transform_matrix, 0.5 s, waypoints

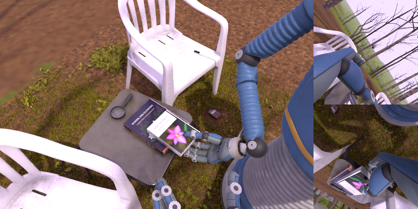R 479 -274 504, 80 -60 -4, -3 2 -100, 44, tips 27 43 198, 37 113 199, 7 113 200, -22 112 194. L 614 69 907, -13 -99 6, -99 12 -3, 154, tips 26 17 196, 37 -167 199, 7 -168 200, -22 -169 194. Camera 761 246 1483, -15 -61 -78, -97 24 0
right matrix: -0.605 -0.035 0.796 0.479 -0.797 0.022 -0.604 -0.274 0.003 -0.999 -0.041 0.504; gripper: 0.044; thumb: 0.027 0.043 0.198; index: 0.037 0.113 0.199; middle: 0.007 0.113 0.200; ring: -0.022 0.112 0.194
left matrix: -0.025 -0.992 -0.125 0.614 0.068 0.123 -0.990 0.069 0.997 -0.033 0.064 0.907; gripper: 0.154; thumb: 0.026 0.017 0.196; index: 0.037 -0.167 0.199; middle: 0.007 -0.168 0.200; ring: -0.022 -0.169 0.194

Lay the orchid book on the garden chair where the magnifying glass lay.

right matrix: -0.605 -0.033 0.795 0.479 -0.796 0.023 -0.605 -0.274 0.001 -0.999 -0.040 0.505; gripper: 0.036; thumb: 0.026 0.052 0.198; index: 0.037 0.114 0.200; middle: 0.007 0.112 0.199
left matrix: -0.026 -0.992 -0.125 0.614 0.067 0.123 -0.990 0.069 0.997 -0.034 0.063 0.907
